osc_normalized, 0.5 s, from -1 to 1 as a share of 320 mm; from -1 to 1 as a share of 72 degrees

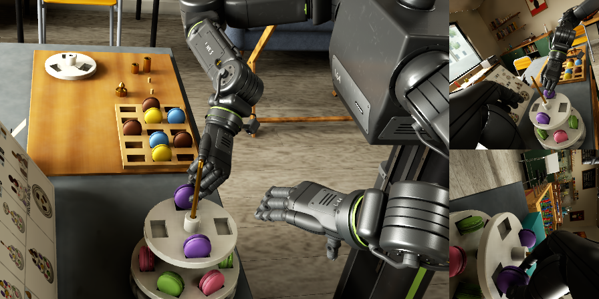R 428 136 159, 56 9 -82, -9 99 5, 12, tips 13 20 105, 13 52 106, 6 37 55, -8 35 49, -18 35 44. L 336 376 298, -3 -36 -93, -66 71 -25, 81, tips 13 10 103, 18 -89 104, 3 -90 105, -11 -90 102, -24 -88 86. Base. Camera 616 906 804, -24 -79 -57, -97 19 14

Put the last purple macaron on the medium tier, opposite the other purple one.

[0.000, 0.002, -0.021, -0.005, 0.003, 0.000, 1.00, -0.001, -0.004, 0.000, -0.001, 0.003, -0.001, 0.000, 0.000, 0.005, 0.000, 0.000, 0.004, 0.001, -0.002, 0.004, 0.000, 0.000, 0.000, 0.000, 0.000, 0.000, -1.00, 0.000, 0.000, 0.000, 0.000, 0.000, 0.000, 0.000, 0.000, 0.000, 0.000, 0.000, 0.000, 0.000, 0.000, 0.000, 0.000, 0.000, 0.000]
